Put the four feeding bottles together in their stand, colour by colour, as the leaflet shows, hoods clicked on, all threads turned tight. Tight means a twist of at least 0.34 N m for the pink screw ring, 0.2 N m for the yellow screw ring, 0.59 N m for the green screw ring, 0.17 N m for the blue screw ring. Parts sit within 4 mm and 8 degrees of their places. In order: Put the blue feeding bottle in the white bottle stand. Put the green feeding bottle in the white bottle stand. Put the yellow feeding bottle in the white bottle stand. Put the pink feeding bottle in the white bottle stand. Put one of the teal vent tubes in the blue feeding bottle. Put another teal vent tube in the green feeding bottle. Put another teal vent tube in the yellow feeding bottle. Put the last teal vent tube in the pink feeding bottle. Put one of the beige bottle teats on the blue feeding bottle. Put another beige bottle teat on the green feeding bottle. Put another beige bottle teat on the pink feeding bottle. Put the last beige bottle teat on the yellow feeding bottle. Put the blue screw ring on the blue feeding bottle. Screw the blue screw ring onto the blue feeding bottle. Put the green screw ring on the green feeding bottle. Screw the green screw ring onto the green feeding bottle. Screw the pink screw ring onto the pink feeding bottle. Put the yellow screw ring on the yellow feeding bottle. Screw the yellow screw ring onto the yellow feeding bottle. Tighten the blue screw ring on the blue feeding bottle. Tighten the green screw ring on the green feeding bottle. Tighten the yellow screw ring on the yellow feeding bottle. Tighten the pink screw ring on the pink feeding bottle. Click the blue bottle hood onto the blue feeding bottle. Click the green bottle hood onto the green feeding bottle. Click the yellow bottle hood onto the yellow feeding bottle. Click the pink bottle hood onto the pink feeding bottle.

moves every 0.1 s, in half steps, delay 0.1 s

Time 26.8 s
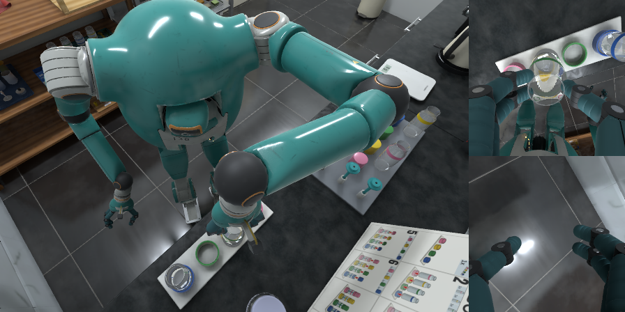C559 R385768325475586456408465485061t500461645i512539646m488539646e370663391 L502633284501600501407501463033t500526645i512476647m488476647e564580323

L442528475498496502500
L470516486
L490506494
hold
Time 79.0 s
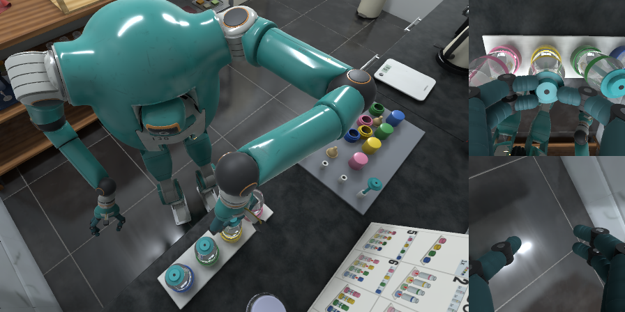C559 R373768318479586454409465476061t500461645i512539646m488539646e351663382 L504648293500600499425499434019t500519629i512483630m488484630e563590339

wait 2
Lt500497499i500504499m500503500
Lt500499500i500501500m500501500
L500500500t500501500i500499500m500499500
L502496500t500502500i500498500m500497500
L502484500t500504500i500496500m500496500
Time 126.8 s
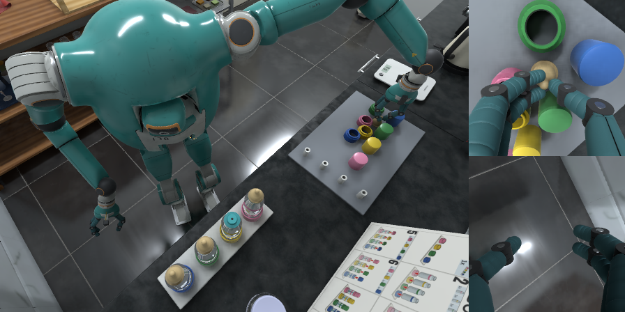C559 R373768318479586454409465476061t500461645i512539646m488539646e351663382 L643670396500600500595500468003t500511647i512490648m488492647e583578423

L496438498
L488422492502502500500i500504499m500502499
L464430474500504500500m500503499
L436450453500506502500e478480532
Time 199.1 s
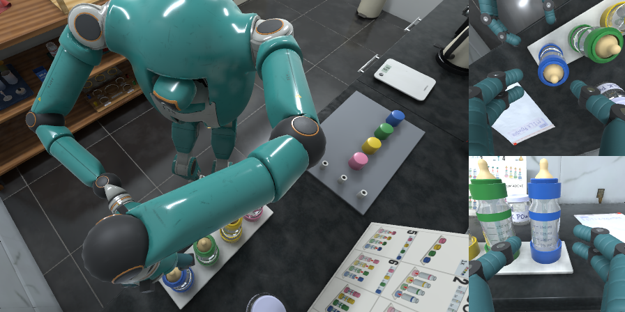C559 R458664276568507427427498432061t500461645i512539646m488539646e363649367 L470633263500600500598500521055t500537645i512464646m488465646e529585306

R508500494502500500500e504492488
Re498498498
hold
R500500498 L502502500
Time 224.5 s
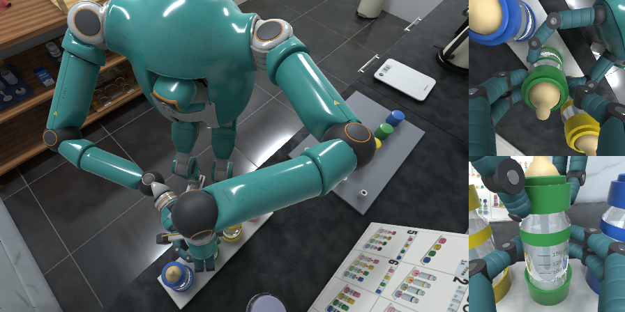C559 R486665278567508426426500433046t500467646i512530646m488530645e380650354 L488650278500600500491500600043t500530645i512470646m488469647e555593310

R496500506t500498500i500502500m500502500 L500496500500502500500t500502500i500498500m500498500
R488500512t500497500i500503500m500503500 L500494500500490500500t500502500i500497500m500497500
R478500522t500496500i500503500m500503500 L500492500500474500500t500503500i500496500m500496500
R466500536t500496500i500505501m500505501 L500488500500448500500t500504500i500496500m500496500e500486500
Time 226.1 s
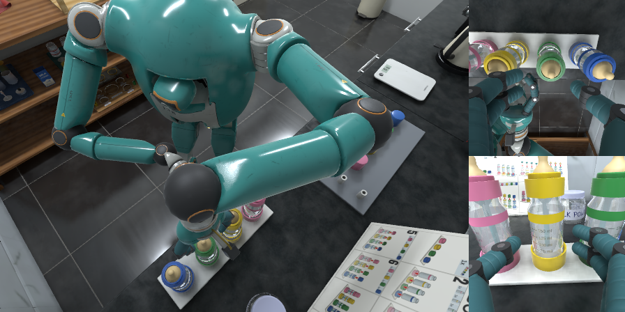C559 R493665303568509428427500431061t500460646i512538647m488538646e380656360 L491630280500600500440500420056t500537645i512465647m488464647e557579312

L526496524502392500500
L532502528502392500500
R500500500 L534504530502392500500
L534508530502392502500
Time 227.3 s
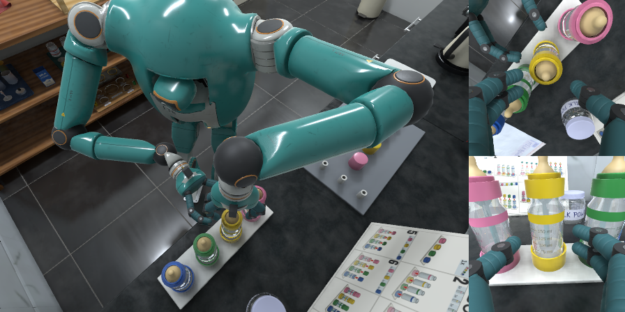C559 R493665303568509428427500431061t500460646i512538647m488538646e380656360 L505635293500600500600500491056t500537645i512465647m488464647e572575322

hold
hold
hold
R510500492 L500512502
R520500480502498500500 L500530504
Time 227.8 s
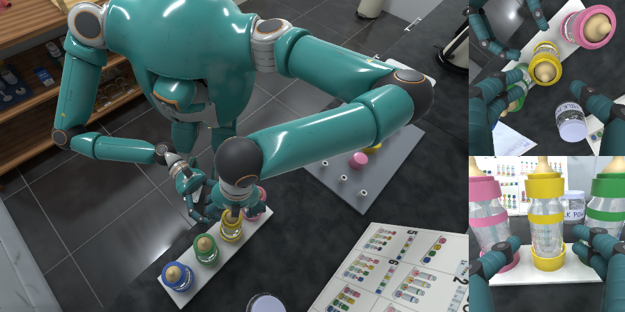C559 R493665303568509428427500431061t500460646i512538647m488538646e380656360 L505636293500600500600500497056t500537645i512465647m488464647e573575322

R530500470 L500548502
R534500464500496500500 L498556500
R530500470 L500546500
R518500482 L500528500
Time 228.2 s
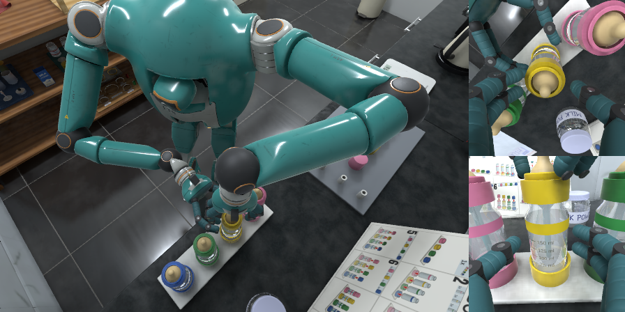C559 R499665297570509429429501430061t500460646i512538647m488538646e386655356 L505645293500600500600500497056t500537645i512465647m488464647e573579321

R510498492 L500514500
hold
R500500500
hold
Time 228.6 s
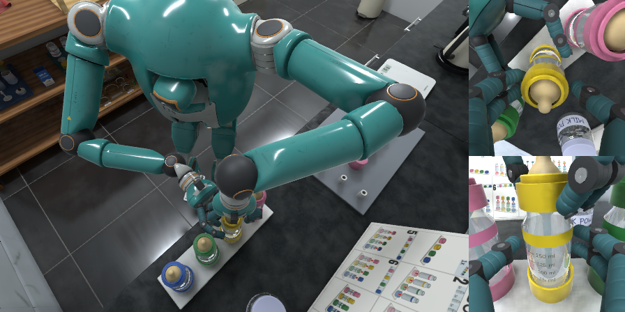C559 R502665294570509429429500430061t500460646i512538647m488538646e389654354 L505649293500600500600500496056t500537645i512465647m488464647e573580321

Rt500504500i500496500m500496500 Lt500496500i500504500m500505500
Rt500505500i500495500m500495500 Lt500495500i500505500
Rt500505500i500495500m500495500 Lt500495500i500505500m500505500
Rt500505500i500495500m500495500 Lt500495500i500505500m500506500
Rt500506500i500499500m500501500 Lt500501500i500500499m500506500
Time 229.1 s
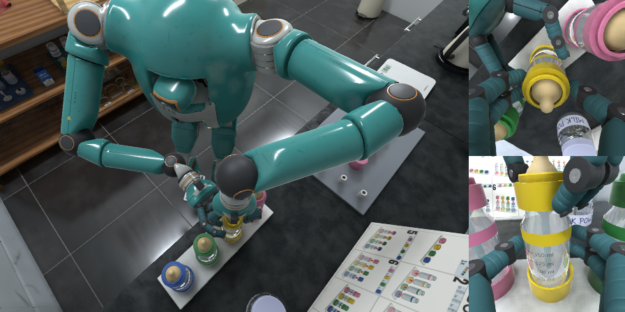C559 R502665294570509429429500430052t500465646i512534647m488534647e389654354 L505649293500600500600500496048t500533645i512468647m488468647e573580321

Rt500506499i500496499m500496500 Lt500494499i500505499m500504499
Rt500518495i500485497m500486497 Lt500481495i500514497m500513497
Rt500529489i500475493m500475494 Lt500469489i500523494m500522493
Rt500533487i500473492m500473492 Lt500467486i500526492m500525491
Rt500533487i500472492m500472492 Lt500467487i500528492m500527491
hold
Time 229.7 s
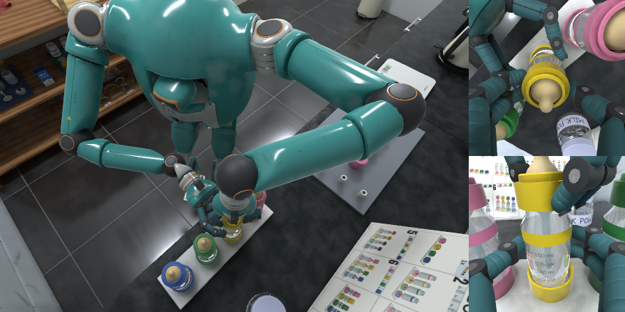C559 R502665295570509429429500430047t500469645i512532647m488533646e389654354 L505649293500600500600500496043t500530645i512469646m488471647e573580321

hold
L500500500500528500500t500473490i500523493m500522493
L500500500500562500500t500478493i500519495m500518495
L500500498500588500500t500482495i500516496m500515496
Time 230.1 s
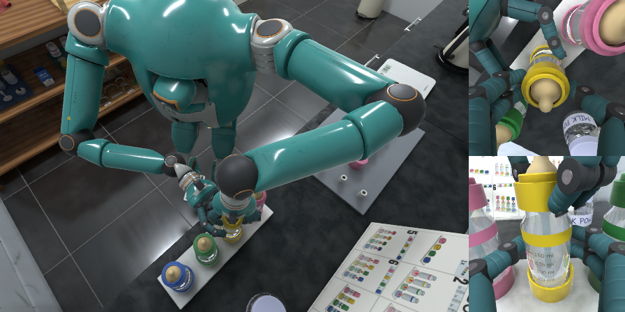C559 R502665295570509429429500430047t500468645i512532647m488533646e389654354 L505649293500600500598500481043t500530645i512469646m488471647e573581321

L500500498498604500500t500484496i500514497m500513497
L498500498498612500500t500486496i500513497m500512497e500500500
L498500500498616498500t500487497i500512498m500511498
L498500500498616498500t500488497
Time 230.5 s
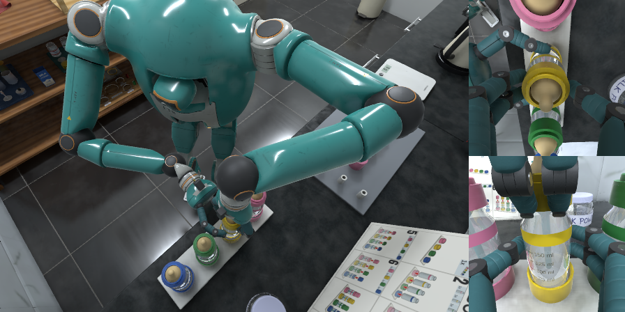C559 R502665294570509429429500430047t500469645i512532647m488533646e389654354 L505649293500600500556500417044t500531645i512469647m488470647e573582320

L500502500498616500500i500511498m500510498
L500500498500614500500t500489498
L500500500498614500500m500509498e496500498
L498500500498616500500i500510498
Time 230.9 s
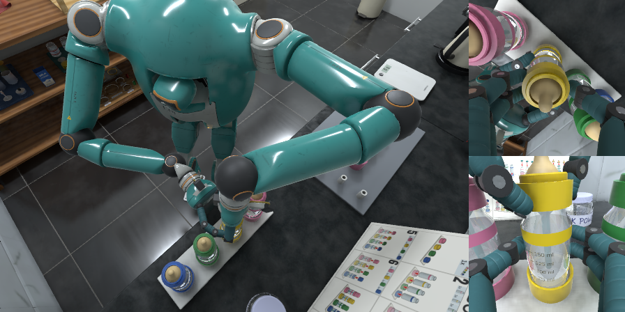C559 R502665294570509429429500430047t500469645i512532647m488533646e389654354 L504649293500600501473501404045t500531645i512469647m488470647e573584320

L498500500498616500500
L500500500498616500500
L500500500498616500500
L498502500498616500500t500490497e500500500
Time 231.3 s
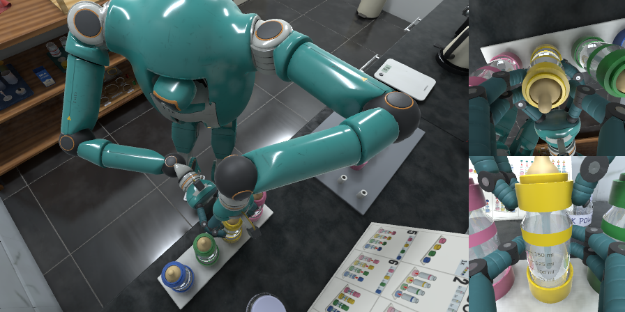C559 R502665294570509429429501430047t500469645i512532647m488533646e389654354 L504649293500600500409500460045t500531645i512469647m488470647e573585320

L498500500498616500500
L500500502498614500500
L500502502498616500500
L500500500498616500500
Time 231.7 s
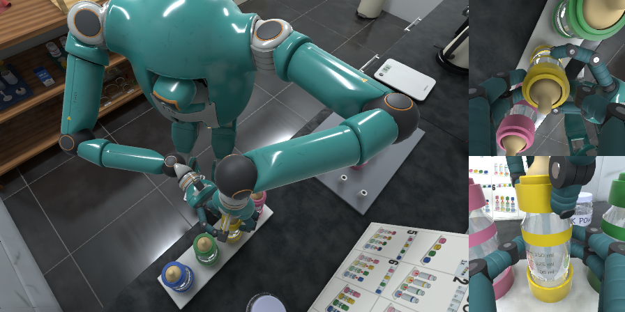C559 R502665294570509429429501430047t500469645i512532647m488533646e389654354 L504649294500600500416500554045t500531645i512469647m488470647e574586320

L500500500498614498500e500500500
L500500500498614498500
L500500500500616500500
L500502500500616500500
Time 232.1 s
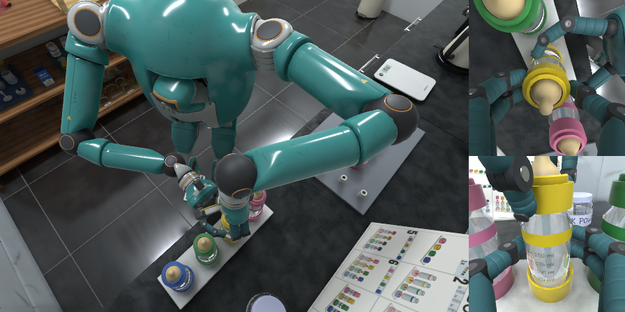C559 R502665294570509429429501430047t500469645i512532647m488533646e389654354 L504650294500600500476500597045t500532645i512469647m488470647e573586320

L502500500498614500500e500502500
L502500500498616500500
L500500500500612500500
L500500498500596498500
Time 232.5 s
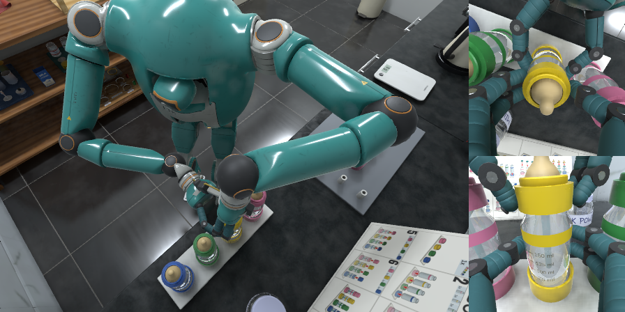C559 R502665295570509429429501430047t500469645i512532647m488533646e389655354 L505650294500600500567500574045t500532645i512470647m488471647e574588320

L500500498498574500500e498496500
L500500500500542500500
L502500502500514500500
hold
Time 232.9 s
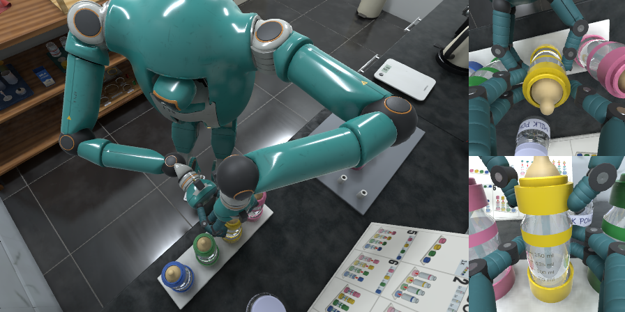C559 R502665295570509429429500430047t500469645i512532647m488533646e389654354 L505650294500600500588500547045t500532645i512470647m488471647e574587320

L500500500
Lt500492499i500507499m500506499
L500500500500498500500t500497500i500502500m500502500
L500500500500496500500t500501500i500499500m500499500
L500500500500494500500t500502500i500498500m500498500
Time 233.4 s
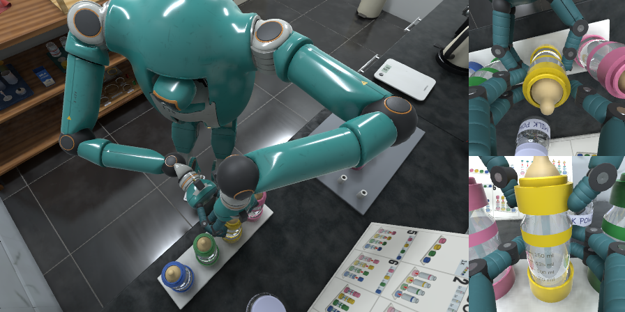C559 R502665295570509429429500430047t500469645i512532647m488533646e389654354 L505650294500600500588500548047t500533645i512469647m488470647e574588320

L500500500500488500500t500503500i500497500m500497500
L500500500500466500500
L500500500500442500500t500501500m500497500
L498500502502418500500
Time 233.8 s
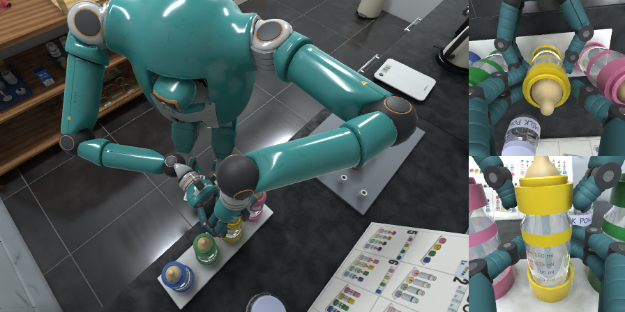C559 R502665295570509429429500430047t500469645i512532647m488533646e389654354 L505650293500600500577500564052t500535645i512466647m488467647e574588320

L498500502502400500500
L500500500502392500500e498492500
L500500500500390500500
L498500500500390500500
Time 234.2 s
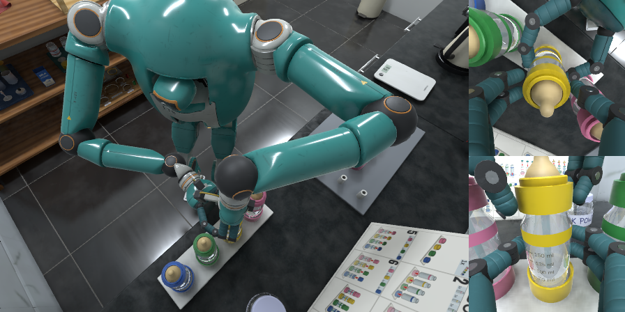C559 R502665295570509429429500430047t500469645i512532647m488533646e389654354 L505650294500600500513500599053t500535645i512466647m488466647e574587320

L498500500502390502500
L498500500502390502500e500494500
L500500498500394500500
L500500498500408500500
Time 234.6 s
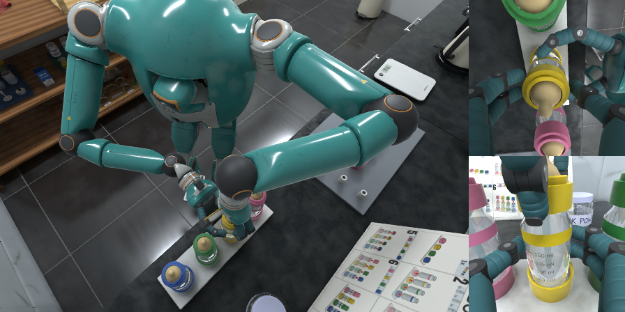C559 R502665295570509429429500430047t500469645i512532647m488533646e389654354 L504650294500600500435500576053t500535645i512466647m488466647e573586320

L500500500500430500500
L500500500500460500500
hold
hold
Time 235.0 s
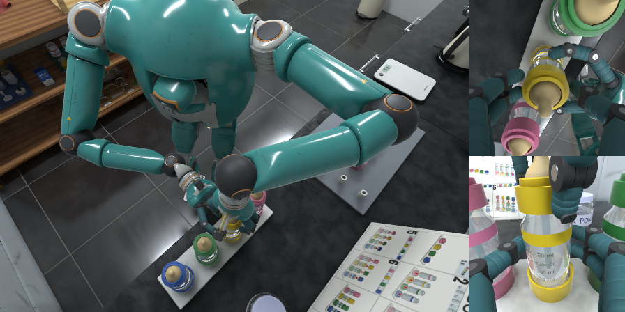C559 R502665295570509429429500430047t500469645i512532647m488533646e389655354 L504650293500600500409500542053t500535645i512466647m488466647e573586320

hold
Lt500495500i500505500m500505500
hold
Lt500495500i500505500m500505500
Lt500499500i500501500m500501500
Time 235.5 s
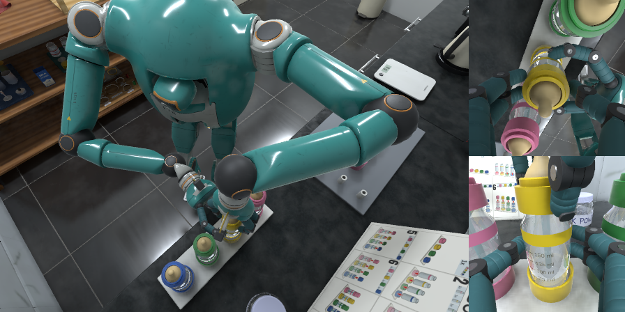C559 R502665295570509429429500430047t500469645i512532647m488533646e389655354 L504650293500600500409500542046t500532646i512470647m488468647e573586320

Lt500491498i500506498m500507498
Lt500483496i500512497m500513497
Lt500478493i500517496m500517496
Li500516496m500517496
L500500500500510500500t500478493i500517496m500518496
L500500500500528500500
L500500502500546500500
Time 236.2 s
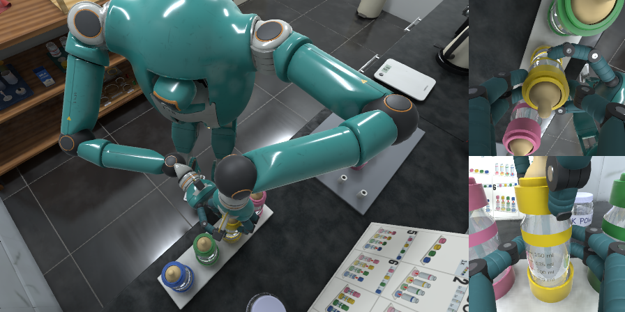C559 R502665295570509429429500430047t500469645i512532647m488533646e389655354 L504650293500600500414500551044t500530645i512471646m488469647e573586320

L500500502500562500500e498498500
L500500500500572500500
L502500500500574500500
L502502502500566500500
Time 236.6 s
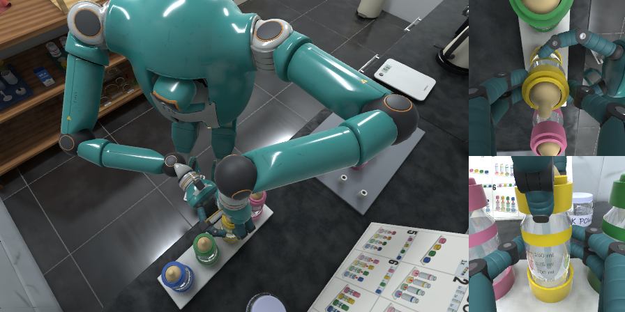C559 R502665295570509429429500430047t500469645i512532647m488533646e389654354 L504650294500600500444500583044t500530645i512471646m488469647e573586320

L502500500498556500500
L500500500498546500500
L502500500500540500500
L502500500500532500500e498496500
